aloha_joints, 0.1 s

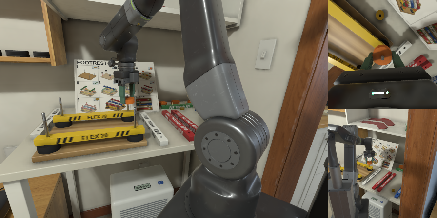R joints 8 28 86 0 65 -18, 515 -130 115, 0 0 -100, 17 -98 0, 52. Torso joints 431. Base. Camera 12 324 286, 54 -79 -30, -82 -58 4
[0.140, 0.494, 1.504, 0.000, 1.140, -0.316, 0.47, 0.431, 0.000, 0.000, 0.000]

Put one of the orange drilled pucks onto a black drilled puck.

[0.142, 0.536, 1.545, 0.001, 1.058, -0.318, 0.38, 0.431, 0.000, 0.000, 0.000]
